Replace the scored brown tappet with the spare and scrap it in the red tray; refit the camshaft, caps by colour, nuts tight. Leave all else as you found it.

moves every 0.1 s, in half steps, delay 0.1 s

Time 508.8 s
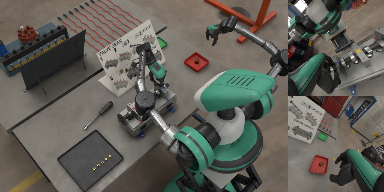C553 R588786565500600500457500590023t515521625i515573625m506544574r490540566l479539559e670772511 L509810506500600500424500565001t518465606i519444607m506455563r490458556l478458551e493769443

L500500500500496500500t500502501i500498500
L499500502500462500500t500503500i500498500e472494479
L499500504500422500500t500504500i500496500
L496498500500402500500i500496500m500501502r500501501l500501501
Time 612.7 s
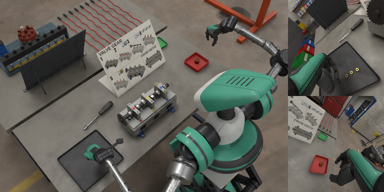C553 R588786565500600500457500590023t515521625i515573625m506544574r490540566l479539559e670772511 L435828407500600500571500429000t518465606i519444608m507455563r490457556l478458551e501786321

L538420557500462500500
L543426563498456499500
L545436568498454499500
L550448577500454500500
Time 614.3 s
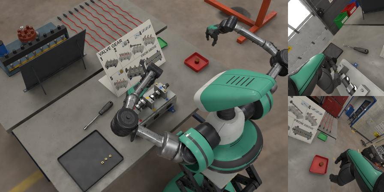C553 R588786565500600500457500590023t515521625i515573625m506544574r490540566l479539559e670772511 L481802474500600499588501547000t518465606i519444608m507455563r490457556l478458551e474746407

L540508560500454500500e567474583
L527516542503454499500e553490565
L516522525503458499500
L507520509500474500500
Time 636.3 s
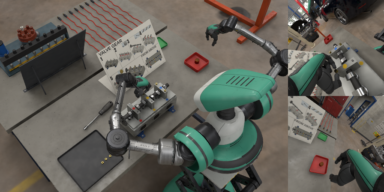C553 R588786565500600500457500590023t515521625i515573625m506544574r490540566l479539559e670772511 L489811489499600499440498420007t518469606i518437608m507457573r490459564l478460557e464767388

L501498498502402501500m500500501
L501498498500404500500l501500501
L501498498500404500500r500501501
L501500498499402502500
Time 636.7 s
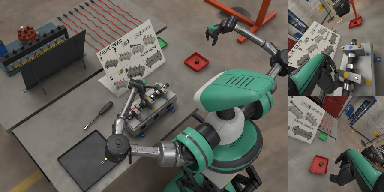C553 R588786565500600500457500590023t515521625i515573625m506544574r490540566l479539559e670772511 L489810489500600499500499400007t518469606i518437608m507457574r490459565l478460558e465762383

L501500498499394502500l500501501e511460555
L501500498499388502500
L503498497499386504500
L503500497499386504500e535470607
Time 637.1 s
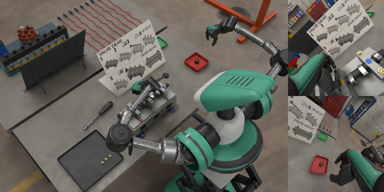C553 R588786565500600500457500590023t515521625i515573625m506544574r490540566l479539559e670772511 L489810488501600500576499435007t518469606i518437608m507457574r490460566l479461560e468753399

L503500499499386504500
L503500499497386503500t500498501i501503500e553466599
L505500498497386501500t500495501i501505500e571440589
L505496498497386501500e580436577
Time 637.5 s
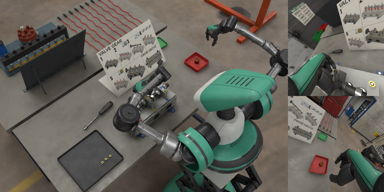C553 R587786566500600500457500590023t515521625i515573625m506544574r490540566l479539559e670772511 L490811488501600501599499513005t518468606i518438608m507457574r490460566l479461560e479745418

L504496500497386501500i500505500e575458569
L502498501497394501500t500503499i500505500e553492558
L500498500499434502500t500503499i500501500
L500500500500476500500t500499498i500502498m500500499r500500499l500500499
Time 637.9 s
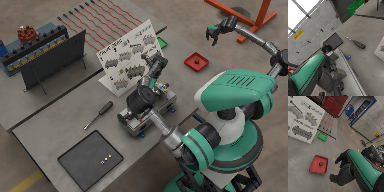C553 R588787566500600500457500590023t515521625i515573625m506544574r490540566l479539559e670772511 L491811488500600500561500579002t518467607i518443609m507457574r490460566l479461560e490741429

Lt500494497i501505496m500500497r500500497l501500497
hold
Lt501497499i501504498m500500497r500500497l501499497
Lt500496499i501505498m500500497r500500497l501500497
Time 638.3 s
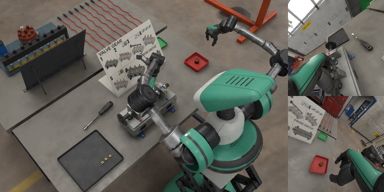C553 R588786565500600500457500590023t515521625i515573625m506544574r490540566l479539559e670772511 L490811488500600500557500582000t518465605i519443607m507457572r490460563l479461557e490741429

L500498500498526499500m500500497r500500497l500500498
L498498499500570500500t500495498i501506497m500500497r500500497l500500498
L498498499500600500500i501506497m500500497r500500497l500500498e479470447
L498498499500612500500t501495498m500500497l500499498
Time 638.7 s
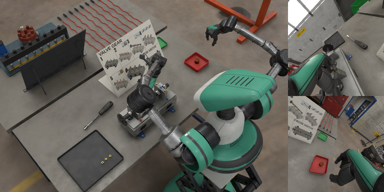C553 R588787566500600500457500590023t515521625i515573625m506544574r490540566l479539559e670772511 L490811488500600500581500558000t518464606i519444608m507457568r490460560l479461554e488738424

L496498499500612500500t501494497i501507496m500500497r500499498l500499498e465480423
L498498499501612498500t501493497m500500497
L497498501501612498500i501508496m500499498l500499499e456506407
L497498501501612498500r499499499
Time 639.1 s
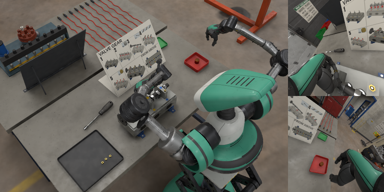C553 R588787565500600500457500590023t515521625i515573625m506544574r490540566l479539559e670772511 L490811488500600499598500479000t518464606i519444608m507456564r491460557l479460552e479736406

L497498501500612500500m500499499l500499499e455532402
L499498502503612499500
L499498502503606499500r500498499e469546422
L499498502501596498500
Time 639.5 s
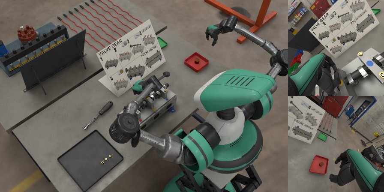C553 R588786565500600500457500590023t515521625i515573625m506544574r490540566l479539559e670772511 L489811488500600499550500413000t518464606i518444608m507455563r490459557l478459551e471744387

L499498502501590498500
L501498503501586496500
L501498503501586498500e477570500
Re499498502 L501498503501590498500e475586521
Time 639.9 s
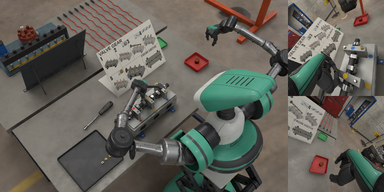C553 R588786565500600500457500590023t515521625i515573625m506544574r490540566l479539559e670772511 L489811489499600499486499401000t518464606i519444608m507455563r490457556l478458551e466756384

L501498503501598498500e483582539
L501498503501606498500
L502498501501610498500
L504498501500612500500
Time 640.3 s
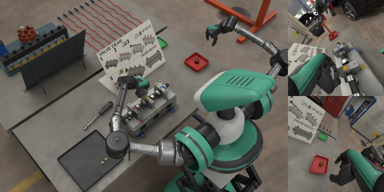C553 R588786565500600500457500590023t515521625i515573625m506544574r490540566l479539559e670772511 L489811489500600500423500436000t519464606i518444608m507455563r490457556l478458551e465769396

L504498501500614500500e524506607
L504498500500614500500t500495498i501505497
L503500499497614501500t500499499i500501499e542494603
L503498499497600501500t500501500i500499500
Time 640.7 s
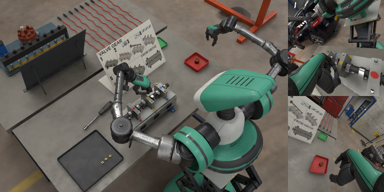C553 R588786565500600500457500590023t515521625i515573625m506544574r490540566l479539559e670772511 L490811489501600501401501514000t519464606i518444608m507455563r490457556l478458551e471770417

L503498499497558503500t500502500i500499500
L501500498497506503500t500502500i500498500
L498500499499448504500t500502500i500498500
L496500499499406502500t499505500i499494499m500501503r500501502l500501501e463498422
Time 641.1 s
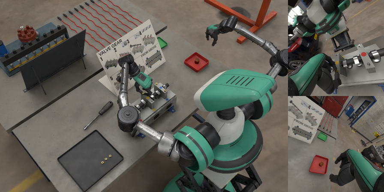C553 R588787566500600500457500590023t515521625i515573625m506544574r490540566l479539559e669772511 L491811489500600500409500541003t519467606i518442609m507455563r490457556l478458551e472771419

L496498499500390500500t499504500m500501506r500503503l501503503
L496498499500386500500t499501500r500502506l501502505
L498500499500386500500i500499500m500500506r500501504e475488395
L498498499500386500500m500500506l500500502
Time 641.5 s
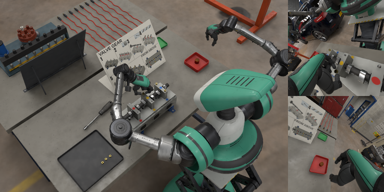C553 R588786565500600500457500590023t515521625i515573625m506544574r490540566l479539559e670772511 L490811489499600500407499463009t518470606i518437608m507456568r490460561l479461555e465769399

L499498497500390500500t500499500r500500502l500500502
L499500497502396501500r500500502
L499500497502400501500r500500502e504466450
L499498497502404501500r500500502l500500502
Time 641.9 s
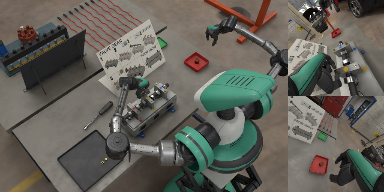C553 R588786565500600500457500590023t515521625i515573625m506544574r490540566l479539559e670772511 L489811489499600499453499412008t518469606i518436608m507457573r490460563l478461557e464766387

L501498498502406501500r500500502
L501500498499406502500r500500502
L501500498499402502500l501500501e508464535
L501500498499396502500
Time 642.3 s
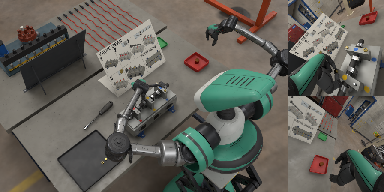C553 R588786565500600500457500590023t515521625i515573625m506544574r490540566l479539559e670772511 L489811488501600499530499405007t518469606i518436608m507456574r490460566l478461559e466757386

L501498498499390504500
L503498499499386504500e527460598
L503498499499386504500
L503498499499386504500e541478603
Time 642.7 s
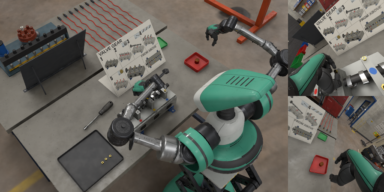C553 R588786565500600500457500590023t515521625i515573625m506544574r490540566l479539559e670772511 L490811488501600501590499456007t518469606i518436608m507456574r490460566l479461559e471750405

L503502499497386503500t499496500i500504500e553472599
L503500499497386503500t500495500i501505500e570450588
L503498499497386503500t500496500i501505500e582440578
L503498499497386503500t500501500i500504501e571464567
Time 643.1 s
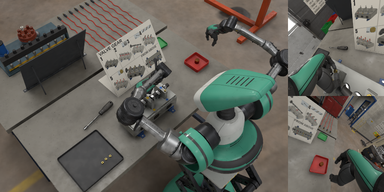C553 R587787565500600500457500590023t515521625i515573625m506544574r490540566l479539559e670772511 L490811488501600501593499537002t517466607i519441607m507456574r490460566l479461559e484742423

L502496501499400502500i499500500
L502498501500444500500t500499498i500502498m499500499r500500499l500500499
L498500499498482499500t501495497i501505496m500500497r500500497l500500497
Lt501494497i501506497l501500497
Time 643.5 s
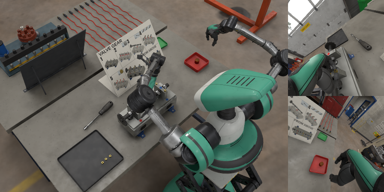C553 R587787566500600500457500590023t515521625i515573625m506544574r490540566l479539559e670772511 L491811488500600500558500582001t517466606i518442607m506456573r490460566l479461559e489742430

Lt501496498m500500497r500500497
Lt500498499i500503499m500500497r500500497l501499497
Lt500498500m500500497
L500498500m500500497r500500497
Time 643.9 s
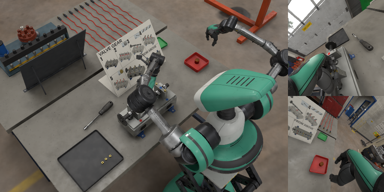C553 R588786565500600500457500590023t515521625i515573625m506544574r490540566l479539559e670772511 L491811488500600499557500582000t518465605i519443607m507456569r490460562l480461556e490742430

Lm500500497r500499498l500499498
Lt500497499i501504499m500499498
hold
Li501504498r499499499l500499499
